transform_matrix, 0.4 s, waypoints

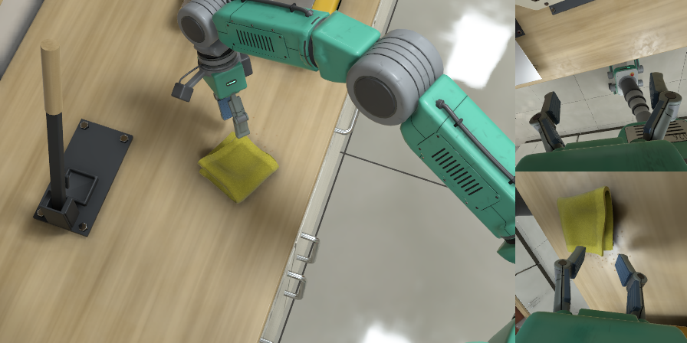R 584 -430 59, -31 27 -91, 70 -59 -41, 47. L 496 187 349, 0 0 -100, 0 -100 0, 116. Base. Camera 321 190 1377, 13 -38 -92, -93 -37 2
right matrix: 0.646 0.697 -0.310 0.584 0.763 -0.585 0.275 -0.430 0.010 -0.414 -0.910 0.059; gripper: 0.047
left matrix: 1.000 0.000 -0.002 0.496 0.000 -1.000 0.002 0.187 -0.002 -0.002 -1.000 0.349; gripper: 0.116
base: 0.000 0.000 0.000

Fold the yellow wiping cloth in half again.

right matrix: 0.358 0.919 -0.168 0.575 0.934 -0.352 0.062 -0.421 -0.002 -0.179 -0.984 0.074; gripper: 0.056
left matrix: 1.000 0.000 -0.002 0.496 0.000 -1.000 0.002 0.188 -0.002 -0.002 -1.000 0.349
